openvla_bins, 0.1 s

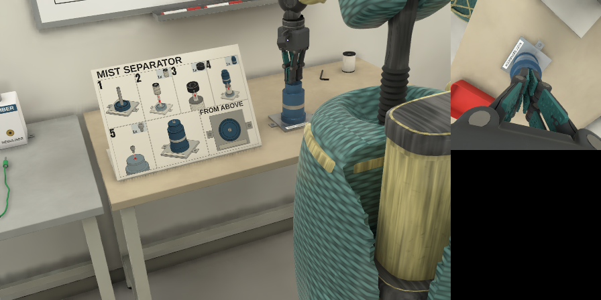R 205 -224 1491, 7 87 50, -64 -34 69, 3. Base. Camera 700, -6 -87 -49

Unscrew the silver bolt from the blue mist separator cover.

128 128 128 126 90 106 0 128 128 128
